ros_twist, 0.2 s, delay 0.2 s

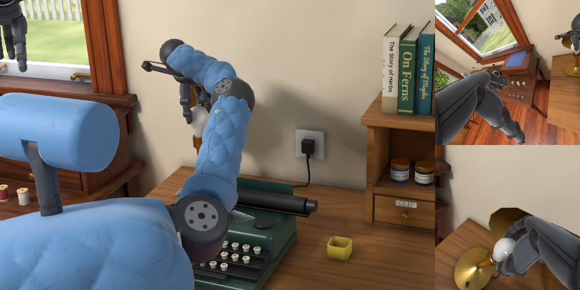R 726 -449 262, 1 0 -100, 65 -76 1, 56, tips 16 10 123, 27 82 125, 6 84 125, -14 42 56. L 499 -12 534, 0 0 -100, -100 0 0, 96, tips 17 13 122, 29 -106 123, 6 -107 125, -18 -107 121. Camera -1012 70 911, 88 -29 -38, -34 -94 -6

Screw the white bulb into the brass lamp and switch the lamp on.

right_twist: {linear: {x: -0.072, y: 0.162, z: 0.085}, angular: {x: -0.09, y: 0.03, z: 0.60}}
right_gripper: {position: 0.073}
right_thumb: {thumb_x: 0.000, thumb_y: 0.000, thumb_z: 0.000}
right_index: {index_x: 0.000, index_y: 0.000, index_z: 0.000}
right_middle: {middle_x: 0.000, middle_y: 0.000, middle_z: 0.000}
right_ring: {ring_x: 0.000, ring_y: -0.004, ring_z: 0.020}
left_twist: {linear: {x: 0.000, y: 0.000, z: 0.000}, angular: {x: 0.00, y: 0.00, z: 0.00}}
left_gripper: {position: 0.096}
left_thumb: {thumb_x: 0.000, thumb_y: 0.000, thumb_z: 0.000}
left_index: {index_x: 0.000, index_y: 0.000, index_z: 0.000}
left_middle: {middle_x: 0.000, middle_y: 0.000, middle_z: 0.000}
left_ring: {ring_x: 0.000, ring_y: 0.000, ring_z: 0.000}
